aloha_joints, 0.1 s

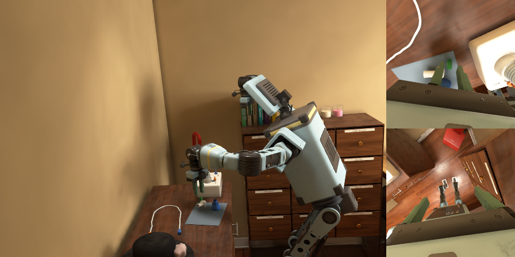R joints 153 27 -81 100 -49 107 -98, 353 -94 321, 0 0 -100, 0 -100 0, 110. L joints -27 104 53 100 99 -91 0, 443 490 69, 0 0 -100, -34 -94 0, 30. Torso joints 434. Base. Camera -314 1994 837, 43 -87 -25, -90 -42 -10
[-0.466, 1.806, 0.931, 1.740, 1.728, -1.581, 0.008, 0.27, 2.673, 0.470, -1.422, 1.743, -0.853, 1.871, -1.707, 1.00, 0.434, 0.000, 0.000, 0.000]

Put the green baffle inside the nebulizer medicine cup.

[-0.467, 1.798, 0.927, 1.748, 1.722, -1.577, 0.010, 0.27, 2.673, 0.470, -1.422, 1.743, -0.853, 1.871, -1.706, 1.00, 0.434, 0.000, 0.000, 0.000]
